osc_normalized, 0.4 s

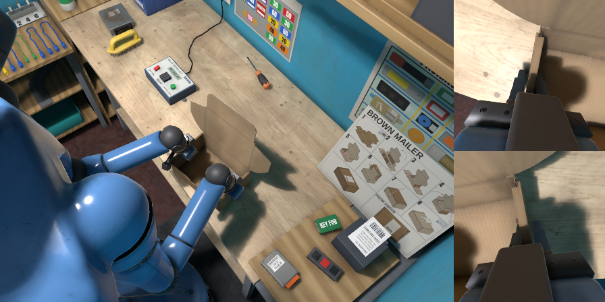R 460 -162 20, 30 -9 -95, -3 -100 9, 21. L 470 74 24, 33 8 -94, -4 -99 -10, 20. Base. Camera 55 -467 1188, 38 33 -87, 66 -75 0

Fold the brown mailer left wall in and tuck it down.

[0.003, 0.000, 0.000, 0.000, 0.000, 0.000, 0.56, -0.002, 0.001, -0.004, 0.000, 0.000, 0.000, 0.31, 0.000, 0.000, 0.000]
